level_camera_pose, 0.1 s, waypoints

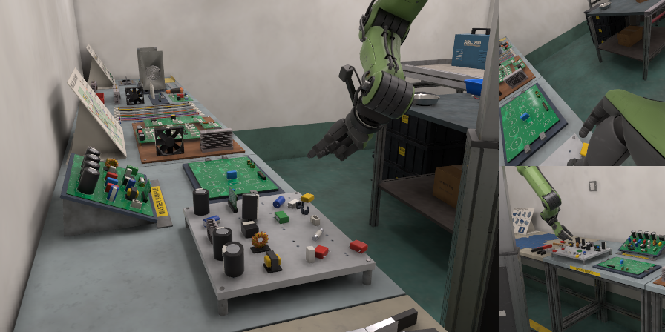R 140 286 901, -72 65 22, 50 28 82, 20, tips 15 22 124, 15 71 126, 6 44 74, -10 40 66. Base. Camera 414, -1 33 94, 100 2 0
R535572475428565522550528582020t500500500i500500500m500500500r500500500 B500500500

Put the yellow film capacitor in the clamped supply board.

R533583479437568537558510580021m500500499r500500499
